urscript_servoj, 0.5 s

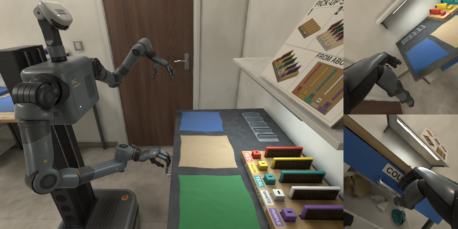R joints -3 26 -56 92 -77 -52 107, 476 -52 717, 64 0 -77, 77 -1 64, 28, tips 17 24 123, 26 69 125, 6 69 125, -15 70 121. L joints -1 57 26 137 61 -98 27, 451 380 1051, 0 0 -100, -100 0 0, 96, tips 17 13 122, 29 -106 123, 6 -107 125, -18 -107 121. Torso joints 619. Base. Camera 577 -812 1379, -6 89 -45, 100 4 -5
servoj([-0.0488, 0.4584, -0.9796, 1.6092, -1.3385, -0.9115, 1.8616]) # right
rq_move(179) # right
set_thumb([0.017, 0.024, 0.123]) # right
set_index([0.026, 0.069, 0.125]) # right
set_middle([0.006, 0.069, 0.125]) # right
set_ring([-0.015, 0.070, 0.121]) # right
servoj([-0.0218, 0.9927, 0.4530, 2.3974, 1.0596, -1.7046, 0.4721]) # left
rq_move(0) # left
set_thumb([0.017, 0.013, 0.122]) # left
set_index([0.029, -0.106, 0.123]) # left
set_middle([0.006, -0.107, 0.125]) # left
set_ring([-0.018, -0.107, 0.121]) # left
set_torso([0.619])
set_base([0.000, 0.000, 0.0000])

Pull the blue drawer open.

servoj([-0.0227, 0.4385, -0.9801, 1.5512, -1.3483, -0.9017, 1.8937]) # right
rq_move(180) # right
set_index([0.025, 0.069, 0.125]) # right
set_base([0.000, 0.000, 0.0001])
